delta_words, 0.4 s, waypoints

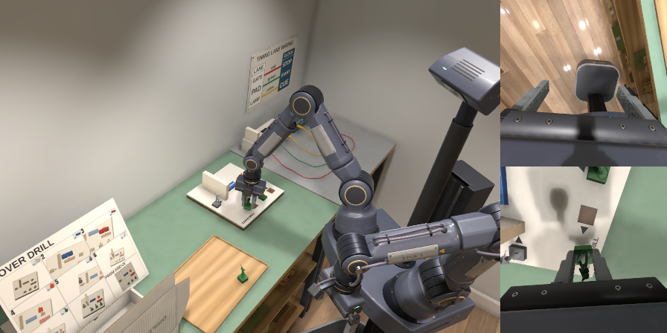R 105 1163 1305, 0 100 0, 96 0 -29, 27. L 291 915 641, 0 100 0, -42 0 91, 110. Base. Camera 1236, 6 60 80, 100 -10 0

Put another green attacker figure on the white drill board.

R right 26 down 4 away 48 cw 17 close 27 L right 0 tipaway 0 B500500500
